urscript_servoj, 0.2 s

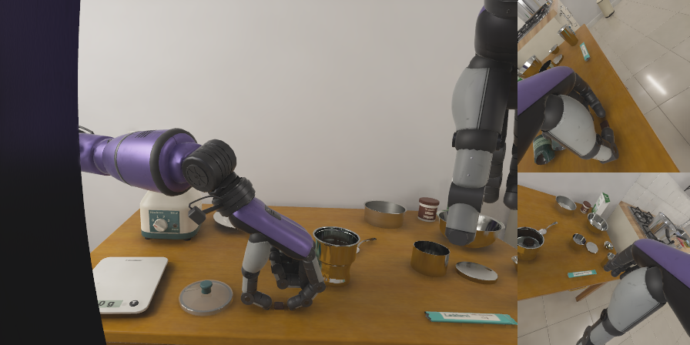R joints 103 40 -82 133 67 -97 90, 612 -160 314, 0 0 -100, 100 0 0, 168, tips 26 -19 216, 37 182 218, 7 183 219, -22 184 213, -49 181 180. L joints 58 49 -74 127 44 -62 34, 592 153 3, 0 0 -100, -72 70 0, 14, tips 29 -53 196, 30 -111 198, 11 -76 129, -17 -70 115, -37 -68 104. Torso joints 410. Camera 138 -232 439, 68 69 -23, 72 -70 3
servoj([1.7929, 0.6935, -1.4234, 2.3132, 1.1617, -1.6919, 1.5648]) # right
rq_move(0) # right
set_thumb([0.026, -0.019, 0.216]) # right
set_index([0.037, 0.182, 0.218]) # right
set_middle([0.007, 0.183, 0.219]) # right
set_ring([-0.022, 0.184, 0.213]) # right
set_little([-0.049, 0.181, 0.180]) # right
servoj([1.0038, 0.8631, -1.2931, 2.2200, 0.7661, -1.0735, 0.5912]) # left
rq_move(234) # left
set_thumb([0.029, -0.053, 0.196]) # left
set_index([0.030, -0.111, 0.198]) # left
set_middle([0.011, -0.076, 0.129]) # left
set_ring([-0.017, -0.070, 0.115]) # left
set_little([-0.037, -0.068, 0.104]) # left
set_torso([0.410])

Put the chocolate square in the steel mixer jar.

set_thumb([0.026, -0.018, 0.216]) # right
servoj([1.0041, 0.8619, -1.2935, 2.2188, 0.7659, -1.0750, 0.5911]) # left
rq_move(245) # left
set_thumb([0.029, -0.059, 0.196]) # left
set_index([0.030, -0.107, 0.198]) # left
set_middle([0.011, -0.076, 0.130]) # left
set_ring([-0.018, -0.070, 0.115]) # left
set_little([-0.037, -0.068, 0.105]) # left
